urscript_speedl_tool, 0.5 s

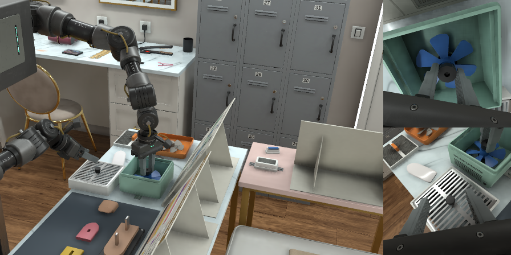R -323 800 1385, 59 64 49, 63 0 -77, 60. L -121 855 1391, 0 100 0, -69 0 -73, 28. Camera 917, 2 44 90, 100 -5 0

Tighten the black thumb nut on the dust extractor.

speedl(in_tool([0.000, 0.000, 0.000, 0.00, 0.00, 0.00]), a=5) # right
rq_move(116) # right
speedl(in_tool([0.000, 0.000, 0.001, -0.01, -0.01, 1.99]), a=5) # left
rq_move(255) # left
